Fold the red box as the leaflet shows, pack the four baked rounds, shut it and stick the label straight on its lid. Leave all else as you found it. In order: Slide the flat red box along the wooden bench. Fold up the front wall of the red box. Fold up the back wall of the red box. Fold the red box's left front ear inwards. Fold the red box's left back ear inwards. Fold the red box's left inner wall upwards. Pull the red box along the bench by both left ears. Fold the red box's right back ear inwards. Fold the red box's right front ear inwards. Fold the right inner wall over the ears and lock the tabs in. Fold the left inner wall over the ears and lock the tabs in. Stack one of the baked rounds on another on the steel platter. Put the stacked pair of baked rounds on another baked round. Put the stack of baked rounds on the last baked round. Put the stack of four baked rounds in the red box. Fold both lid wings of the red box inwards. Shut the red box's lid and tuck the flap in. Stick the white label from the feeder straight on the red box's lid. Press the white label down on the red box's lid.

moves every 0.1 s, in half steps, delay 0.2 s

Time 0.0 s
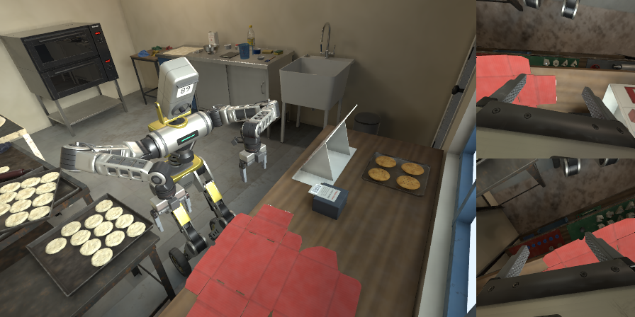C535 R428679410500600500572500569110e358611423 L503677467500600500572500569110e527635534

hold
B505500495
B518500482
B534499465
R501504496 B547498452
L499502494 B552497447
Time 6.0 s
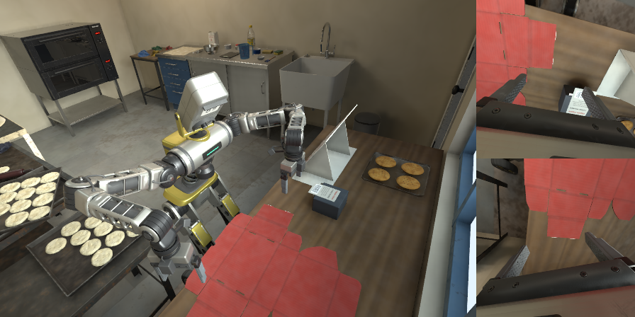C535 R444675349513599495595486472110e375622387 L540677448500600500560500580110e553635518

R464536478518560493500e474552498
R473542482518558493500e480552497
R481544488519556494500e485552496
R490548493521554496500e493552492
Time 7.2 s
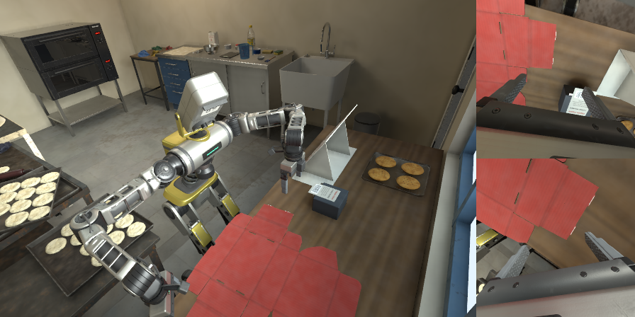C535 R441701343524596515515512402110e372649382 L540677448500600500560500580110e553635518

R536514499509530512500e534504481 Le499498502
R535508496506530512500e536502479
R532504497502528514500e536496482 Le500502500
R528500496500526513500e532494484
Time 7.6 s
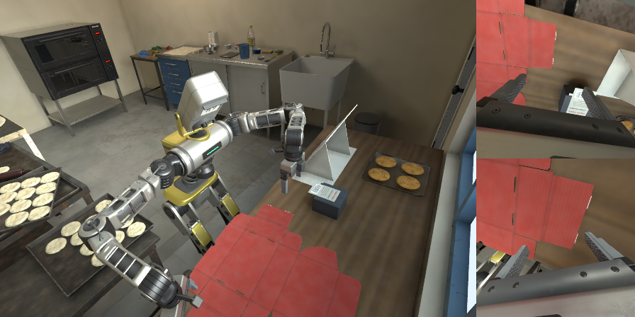C535 R450704343519597517488520403110e382652377 L540677448500600500560500580110e553634518

R524494491499524512500e532488487 Le500502500
R522494491498522513500e528488486
R518490489496520512500e527484490 Le500500500
R514490491496518509500e526484492
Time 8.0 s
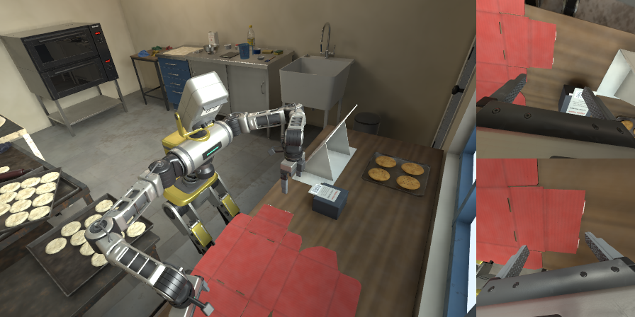C535 R455704342513598515470518406110e387651374 L540677448500600500560500580110e553634518

R511488488494518508500e519484494
R510488490494516508500e519486494
R507490490495514506500e515486496
R506492492495510506500e511486498
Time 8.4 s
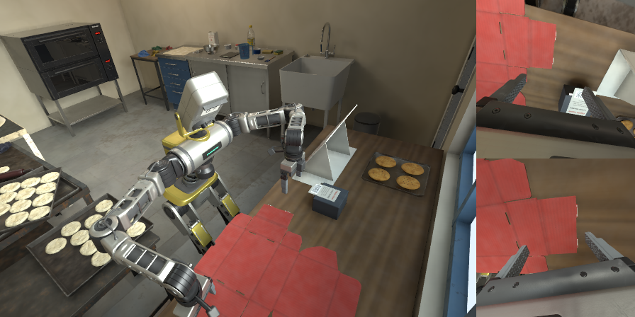C535 R458701339507599509455511411110e393647372 L540677448500600500560500580110e553634518

R505492494496508505500
R502494497498506503500
R500496497
hold
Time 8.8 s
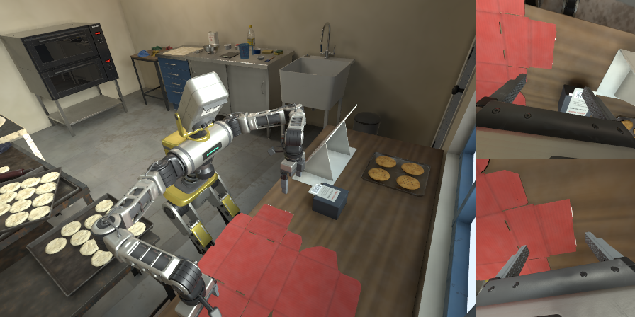C535 R459700338504600506449507414110e395645372 L540677448500600500560500580110e553634518

hold
hold
R500508500 L467532491498494503500
R500514500 L437564481495490504500
R500518500 L434582478495490504500
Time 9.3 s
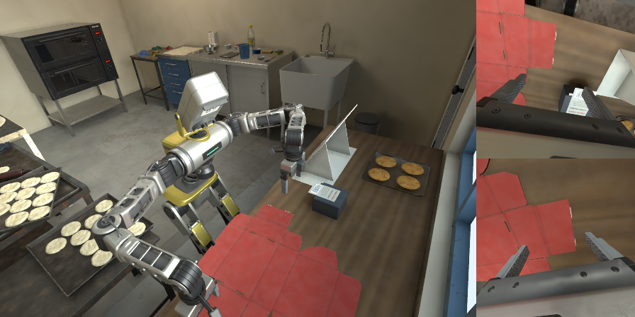C535 R459699338504600506449507414110e395645372 L539677448500600499560500580110e553636517

R500516500 L446584482495490504500
R500514500 L460578487495492504500
R500512500 L470568493496494502500
R500508500 L479548494
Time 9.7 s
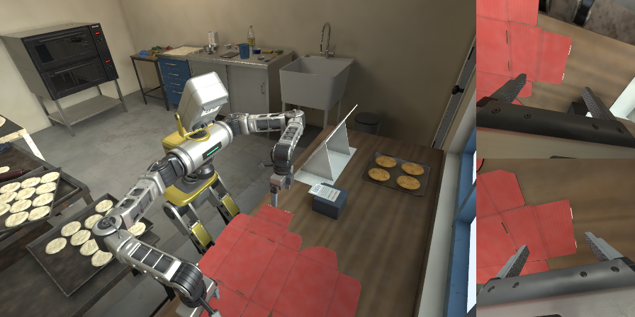C535 R459703338504600506449507414110e395646372 L527693444498600496554504584110e553642514

R500506500 L486532495499498502500
L494514498
hold
hold
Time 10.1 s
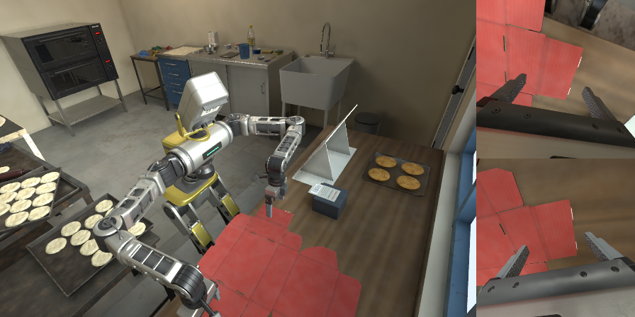C535 R459705338504600506449507414110e395646372 L522704442497600494551507586110e553648512

hold
R502518504 L500518500
R504536508 L498538499
R504546508 L497546498
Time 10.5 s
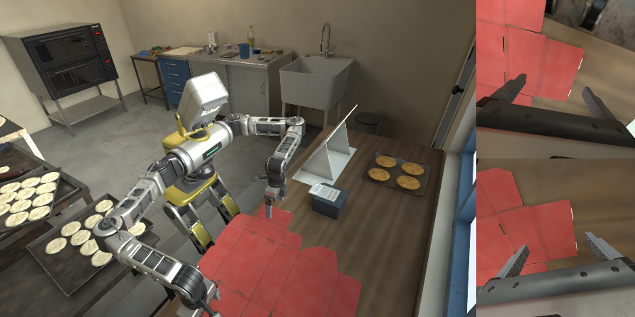C535 R459706338504600506449507414110e395647372 L522706443496600494551507586110e553649512

R504544508 L497542498
R502536507 L498536499
R504526505 L498528496
R502514501 L500514497
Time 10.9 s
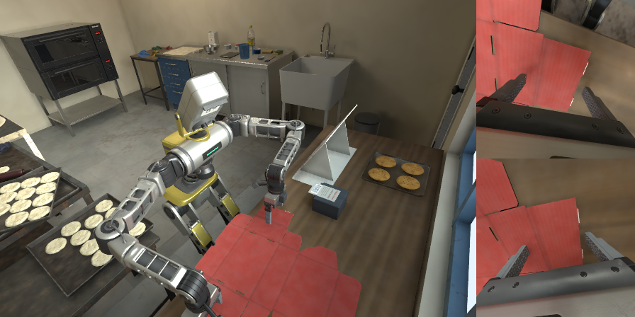C535 R460714340503600506449507414110e396648371 L521714442496600494551507586110e553652511

R502512501
hold
hold
R504508505 L495506494
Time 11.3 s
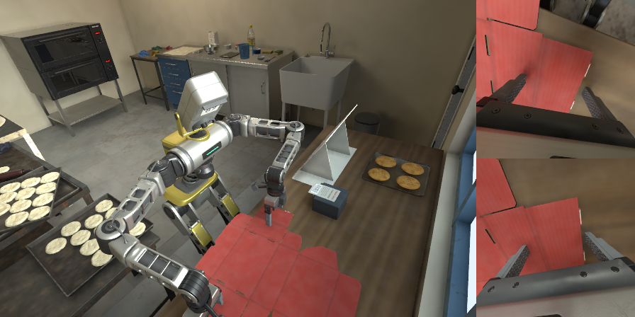C535 R460716340503600504448505414110e396649371 L521716442498600495551505586110e553654510

R507504510 L492504491
R509502514 L490500487
R512500521
R521500538504502498500 L516498512
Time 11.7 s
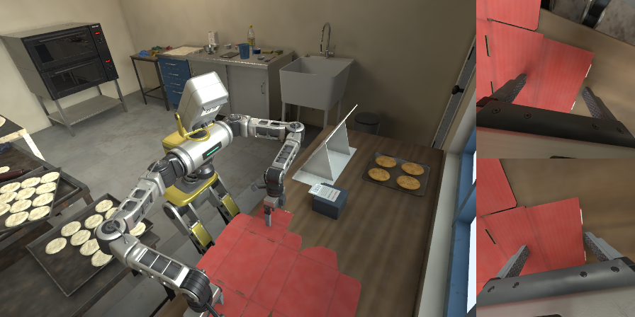C535 R461716341503600504448505415110e396649371 L521716441498600496552505586110e552654509

R530500557504504498500 L539500534496504502500
R536500572504506498500 L554500545496508502500
R537500575504506498500e511494498 L553500547498508503500
R538500573504506498500e515494496 L554500545498508503500
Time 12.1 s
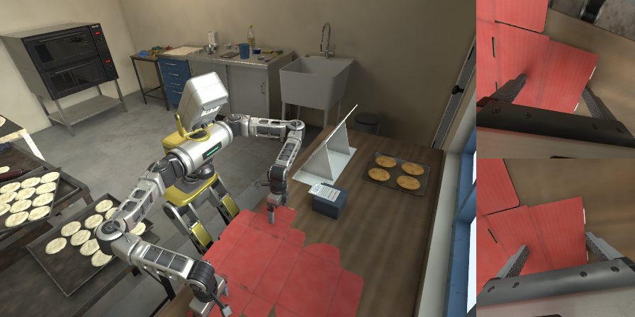C535 R465716350503600504446505416110e396649371 L528715447497600495554506584110e554653517

R537500570504506498500e518496496 L551500545499508502500
R528500553504504498500e512500497 L536500532
R516500532e506500499 L519500514
R512500521e506498499 L510500507499502502500
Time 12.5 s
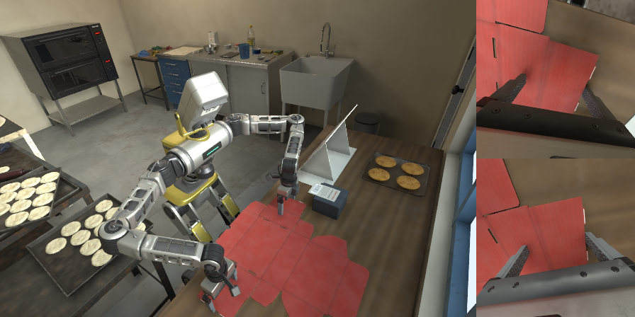C535 R471716362503600504442505419110e399648371 L538715456496600495557506582110e556653529

R511500518502500497500 L510500507
R506498509 L510498510497502500500
R498492499504500498495 L507492510497500500500
R501470498506500499500 L501460508497494500500
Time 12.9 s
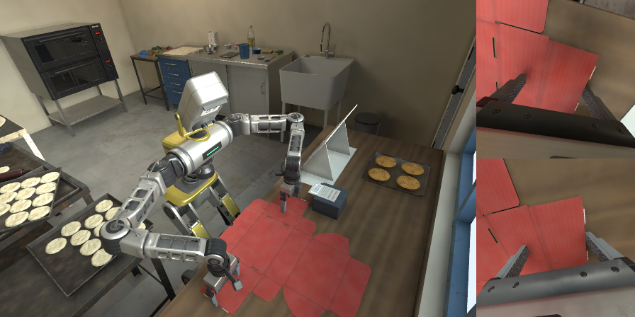C535 R472716365503600504441505419110e400648370 L540715458496600495558506581110e556653531

R510448507508502496488e499494502 L487432500497484500494e501464506
R525452524512502494500e508488499 L460448487496464499500
R539470539518502493481 L432482477496444499490
R555488553523502490500 L421502469493436500500
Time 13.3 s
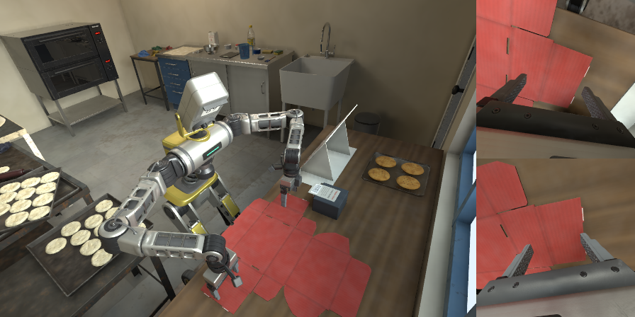C535 R474708366506599509441510420093e399647371 L539706459497600492551508586103e556649534

R562502564527502488482 L417506468491432498496
R564504568528502486500 L417506468491432498500
R566506569527502488482 L418508469493432500495
R567506567527502488500 L418508469492432501500
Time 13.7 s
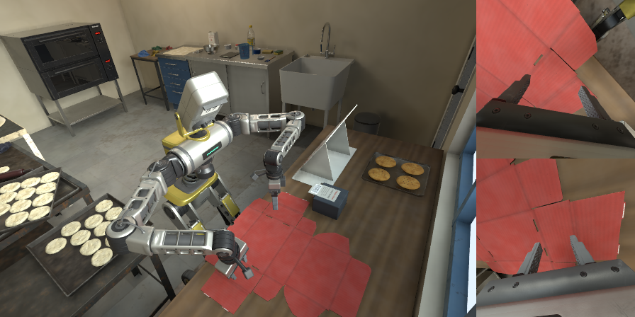C535 R487706380515595528442531425056e407647369 L519706452504599486500514599094e555647520

R567506567528502486481e541514498 L418508469490432500495
R565504566528502486500e540512500 L420506470491432498500
R564504565527502488482 L422506471491432498495
R559504559524502488500 L429506475493438500500
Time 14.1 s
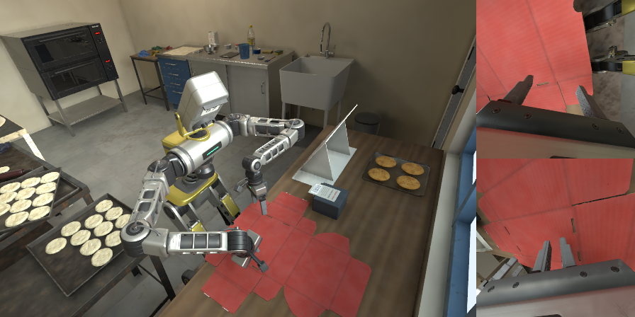C535 R500707393523587544444549433018e415650369 L504708446511598484458519589084e552648506

R550502550521502488500 L438504479493448500500
R535502536516502492500 L455504484496464499500
R522502524511500496500 L471502488497476500500
R510500510504500498500 L488502496
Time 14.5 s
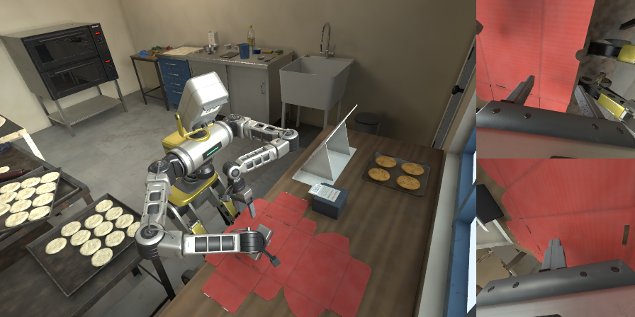C535 R512708405530575559448565444000e425655370 L488709440519597486425524561079e540651486

hold
R500500500 L500500500500500500500
hold
hold
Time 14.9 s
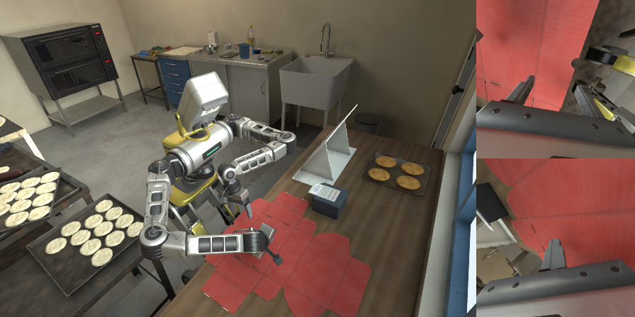C535 R514708407531574560449566445000e426656370 L487709440519597486421524557079e538651484

hold
R500512500 L507516498493500490500
R499526502 L514530495486502482500
R499532502500502500500 L514536495484502481500
R500532503 L514534495486500482500
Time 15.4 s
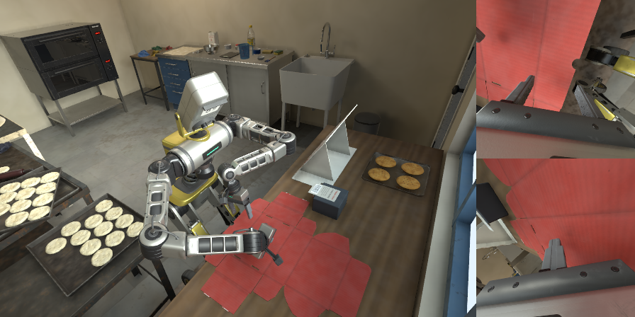C535 R514709407531574560449566445000e426656370 L487710440522596484422527557079e538651484

R500530500 L513522492491500488500
R500528500 L512506491
R500528500 L510490493
L508480493500500500492
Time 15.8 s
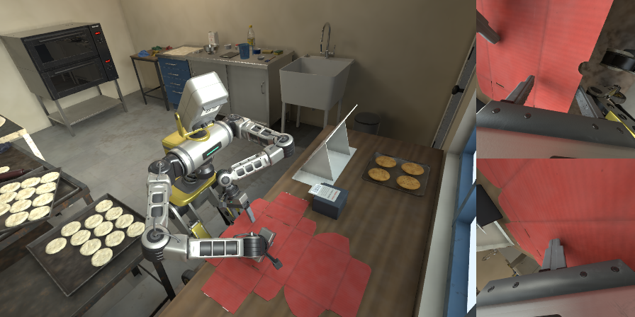C535 R514715407532573560449567446000e426659370 L491717438534591475427542554079e536652482

L510466493
L517454488498500499482
L524450481
L534450471498498499489
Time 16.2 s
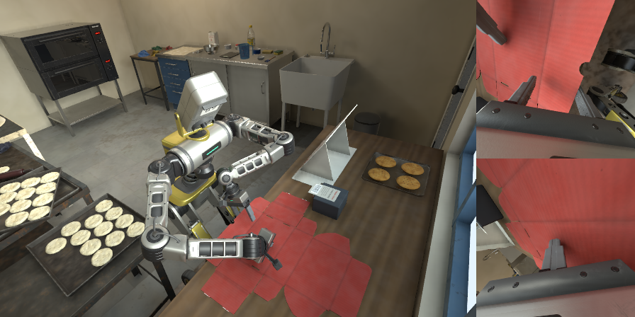C535 R514715407533573560449567446000e426659370 L491711438533591475427541555061e537649483

L542460467
L548474466500498500497
L549488464
L549500464
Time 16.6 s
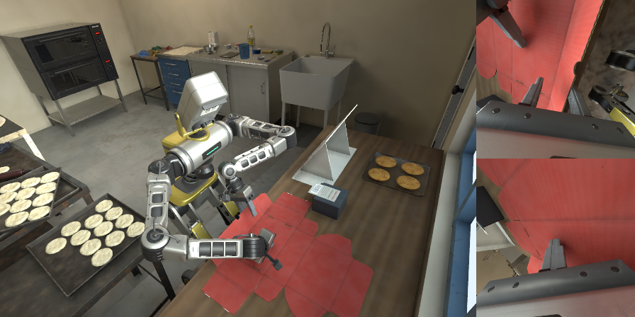C535 R514715406534573560449567446000e426659370 L496703434533591475427542554047e539645485

L551514465
L547526467502500501500
L539538474504500505500
L530544480505498506500
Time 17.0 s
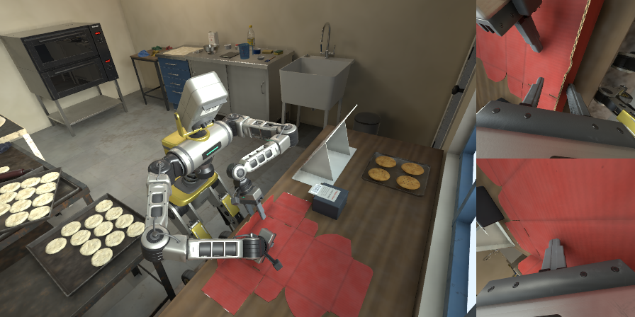C535 R514715406534573560449567446000e426659370 L506703426533591475427541554045e542645488

L524548485505498506500
L518552489505500506500
L517552490
hold
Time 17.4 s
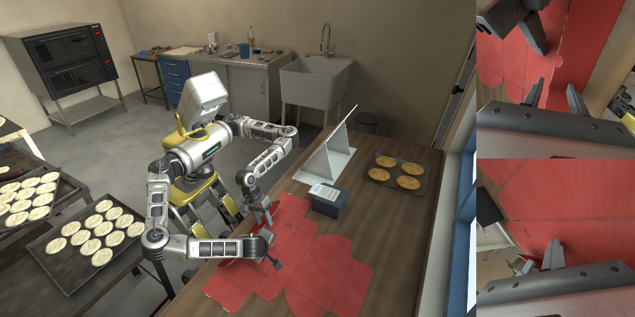C535 R514715406534573559450567446000e426659370 L510707423528594478425535556044e542648489

hold
hold
hold
hold
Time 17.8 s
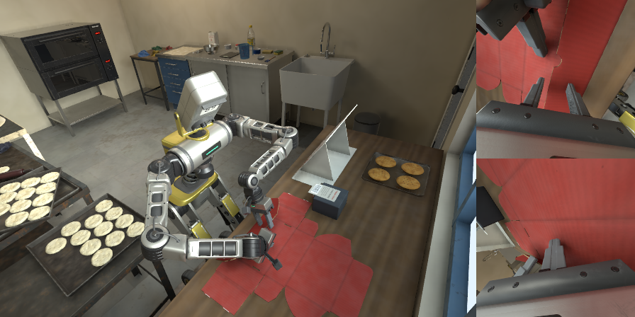C535 R514715406534573559450567446000e426659370 L511708423526594480424533556044e542649489

hold
hold
hold
hold
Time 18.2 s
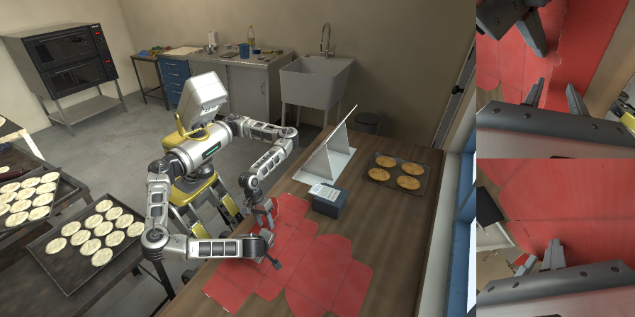C535 R514715406534573559450567446000e426659370 L511709423526594480424533556044e542649489

hold
hold
hold
hold
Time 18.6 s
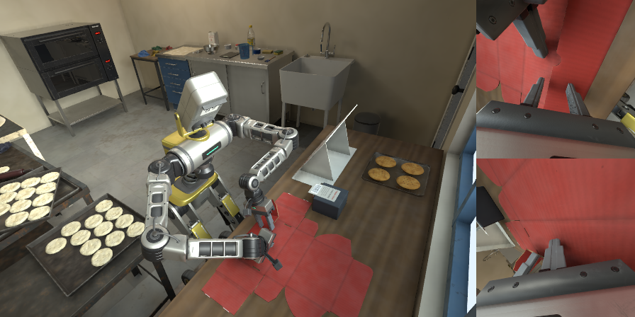C535 R514715406534573559449567446000e426659370 L512710422527594479424534556044e542650489

L500496503500500497503
L490466510500502497506
L472458524504502505500
R495524504 L458466533510500513497
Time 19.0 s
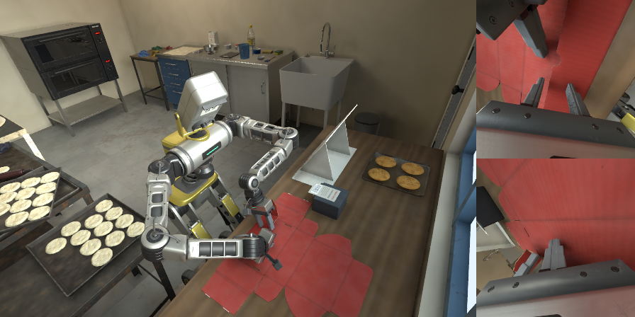C535 R514715406534573560449567446000e426659370 L511709422527594479425534556046e542649489

R498516503 L455490534516500519500
R499506502 L460510530518500523492
R500488500499502504500 L470526523519500524500
R504474498 L481532516518500523500
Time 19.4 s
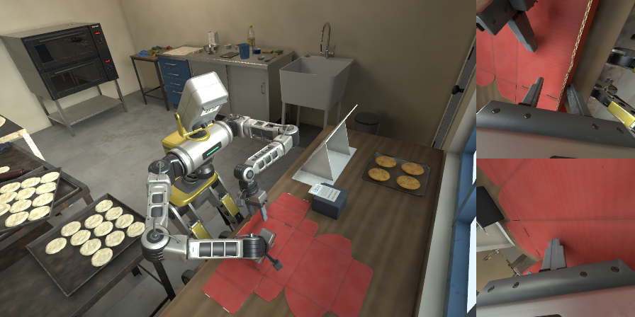C535 R514715406533573560449567446000e426659370 L503703429519597485423524559047e543646489

R504476498 L490522507509500514500
R503490500 L498508503504500505500
L500502500
L500502500500500500480
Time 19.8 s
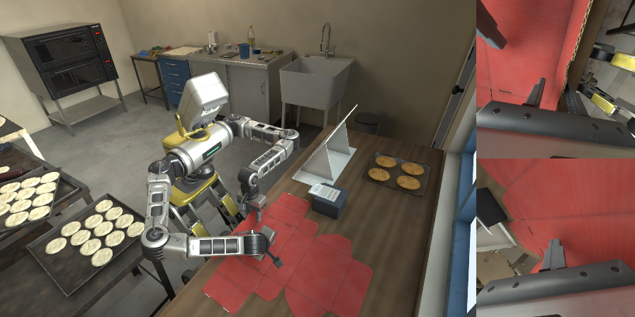C535 R515711406532574559447566446000e426657370 L499708432504600496421505560039e543652490

hold
L500502500
hold
L500502500500500500480
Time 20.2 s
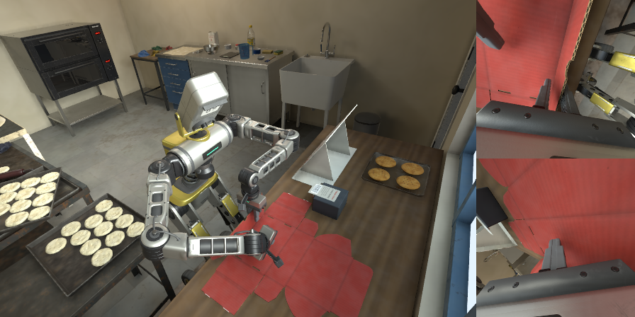C535 R515710406532574559447566446000e426657370 L499708432504600497421505560019e543652490

hold
R500494497 L497500500
R499464494501500498500 L482500511
R498432483502500497510 L466500522500498500500
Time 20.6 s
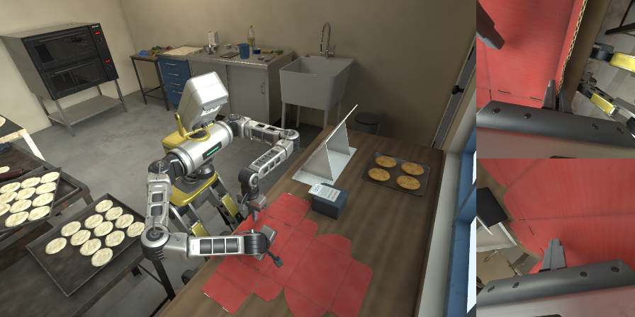C535 R515710406532574559447566446000e426657370 L499708432504600497420505560002e543652490

R493432452504500491500 L460494530496496502500
R489452417509500484512 L462488531492498507500
R486470398514500481500 L478480523487498510500
R486476395516500479510 L494476515483500512500
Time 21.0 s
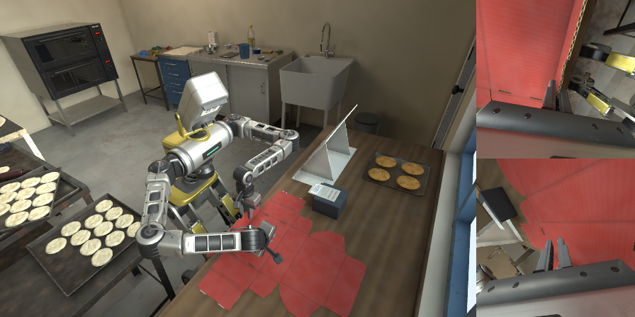C535 R514699401535572560450569447010e423654370 L493707436504600496420506559002e543652489

R486480395513500480500 L503474510482500514500
R483480395513500480509 L504478505485500514500
R482486400517502478500 L503486502491500508500
R483494412518502476507 L502496501495500504500
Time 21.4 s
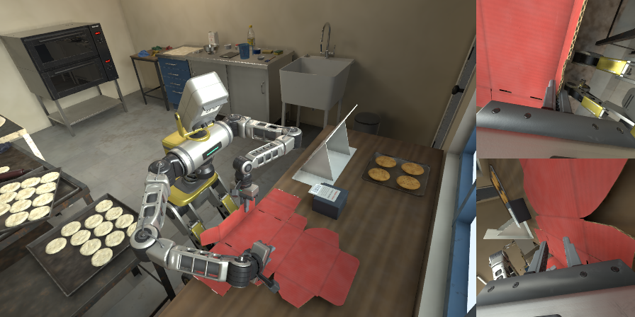C535 R511693376546558568462581456039e421658370 L491702441495598483419505558002e548652499

R481506438521502476500
R480516463524502478504
R482522481523504482500
R486522495519504484500
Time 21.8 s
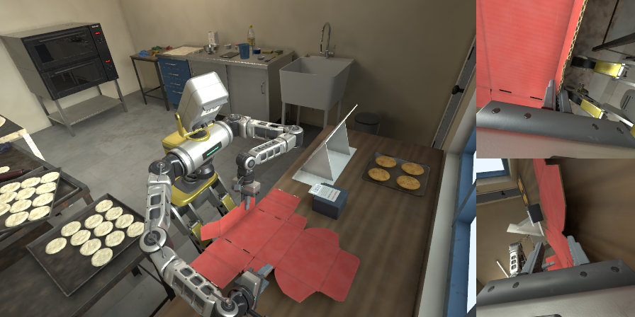C535 R507692361554541573476591467046e426662371 L491701441492598480419505558002e549653500

R490516500514502488500
R493512500508500493500
R496506499504500498500
hold
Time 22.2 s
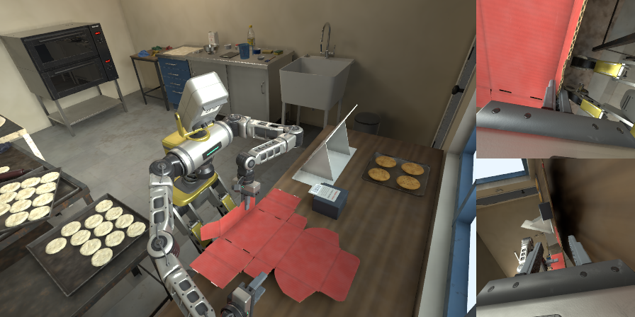C535 R504696358560523577487597481050e429668373 L491701441492598480419505558002e549653500

hold
R517508530502490501500
R533514559502480504496
R537518570502478504500
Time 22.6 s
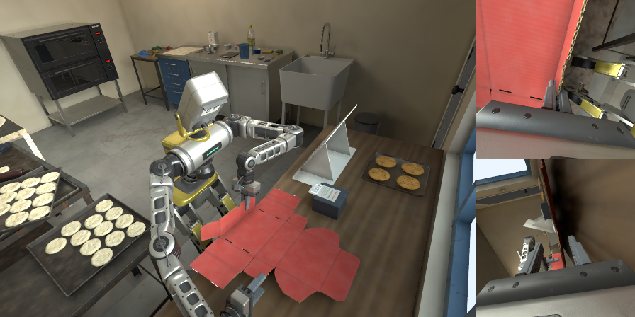C535 R503696358560521577488598483050e430670373 L491701441492598480419505558002e549653500

R532516564502482504484
R526514552502488501500e514502505
R521510538502494501485
R512504521
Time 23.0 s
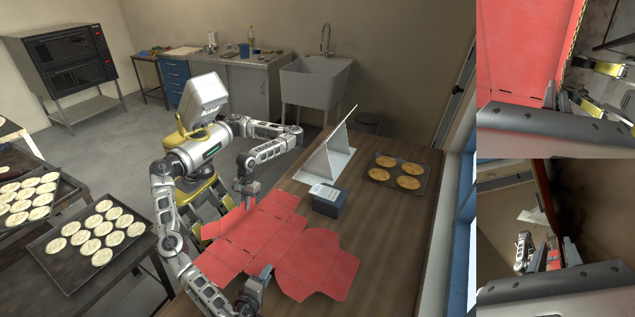C535 R511700373547521586488598483030e436671375 L491701441492598480419505558002e549653500

R504500508500500500485
R498500499
R498500499498500496500
R498498499492498484500 L498502496501500498500
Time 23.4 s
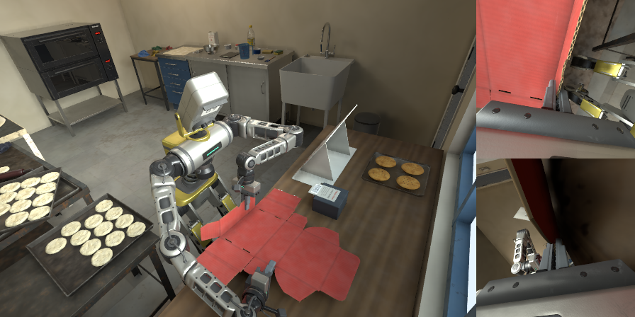C535 R513701377545521587488598483002e436671375 L491701441492598480419505558002e549653500

R495494496484494471500 L496506492504500498500
R492494497482494464500 L493508490504498498500
R492494497480494463500 L493508490505498496500
R489496494479494462500 L492506487504500495500
